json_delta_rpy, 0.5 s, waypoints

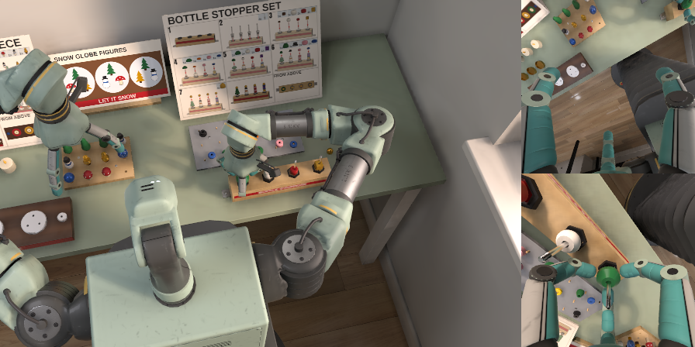R 390 -187 69, 0 0 -100, -31 95 0, 37, tips 0 -27 132, 23 13 133, -23 13 133. L 351 153 375, 0 0 -100, 0 -100 0, 142, tips 0 82 147, 71 -41 147, -71 -41 147. Base. Camera -248 -54 1315, 45 -13 -88, -22 -98 3

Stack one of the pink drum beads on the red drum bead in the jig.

{"right": {"position": {"x": 14.8, "y": -17.4, "z": 57.2}, "grip": 0.19, "thumb": {"thumb_x": 0.0, "thumb_y": 5.5, "thumb_z": 0.6}, "index": {"index_x": -4.5, "index_y": -2.5, "index_z": 0.0}, "middle": {"middle_x": 4.5, "middle_y": -2.0, "middle_z": 0.0}}, "left": {"position": {"x": -0.1, "y": 0.2, "z": 0.0}}, "base": {"forward": 0.1, "left": 0.0, "turn_left": 0.0}}
